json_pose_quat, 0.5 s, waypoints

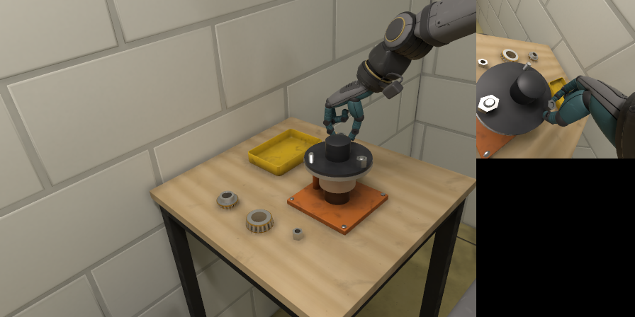R 473 -8 129, -1 0 -100, 93 36 -2, 12, tips 13 22 104, 14 56 106, 6 37 54. Base. Camera 67 562 504, 69 -52 -51, -65 -75 -12
{"arm": {"position": [0.473, -0.008, 0.129], "rotation": [0.005, -0.565, -0.825, 0.006], "gripper": 0.012, "thumb": [0.013, 0.022, 0.104], "index": [0.014, 0.056, 0.106], "middle": [0.006, 0.037, 0.054]}, "base": [0.000, 0.000, 0.000]}

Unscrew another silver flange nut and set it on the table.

{"arm": {"position": [0.474, -0.008, 0.130], "rotation": [0.002, -0.839, -0.544, 0.000], "gripper": 0.013, "middle": [0.005, 0.037, 0.061]}}
